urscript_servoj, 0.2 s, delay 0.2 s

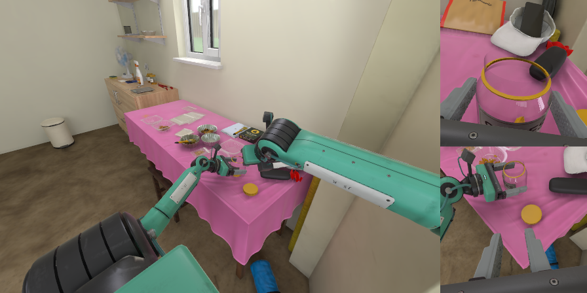R joints 97 -14 -87 82 -111 62 45, 504 354 263, 35 54 -77, 84 -54 0, 29. L joints 6 35 20 88 -99 48 -50, 652 548 58, 90 -30 -31, -31 -95 0, 93. Torso joints 545. Camera 113 71 618, 56 64 -53, 75 -66 0
servoj([1.6865, -0.2531, -1.5214, 1.4255, -1.9421, 1.0811, 0.7918]) # right
rq_move(188) # right
servoj([0.0980, 0.6179, 0.3441, 1.5347, -1.7358, 0.8410, -0.8712]) # left
rq_move(39) # left
set_torso([0.545])

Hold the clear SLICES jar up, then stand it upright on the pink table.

servoj([0.0901, 0.6278, 0.3462, 1.5482, -1.7430, 0.8457, -0.8531]) # left
rq_move(1) # left
